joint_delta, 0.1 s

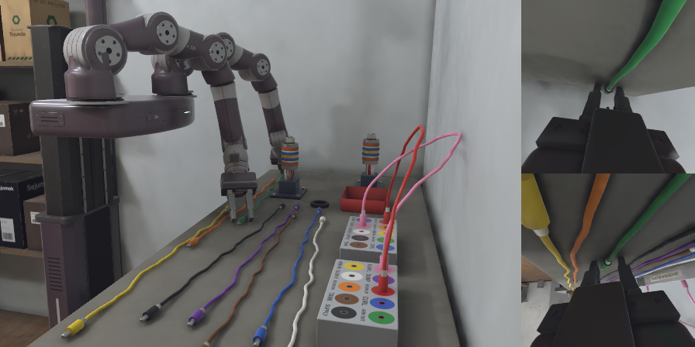R joints -63 73 18 75 -43 50 -15, 313 49 898, 28 -58 -76, 90 44 0, 35. L joints 57 77 21 64 -132 34 -18, 288 715 899, -2 74 -67, -100 -3 -1, 27. Torso joints 889. Base. Camera 678 -1088 1257, -26 94 -20, 96 27 0

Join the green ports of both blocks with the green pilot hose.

R500502499498500501499501 L500504498496501499498500 B500500500
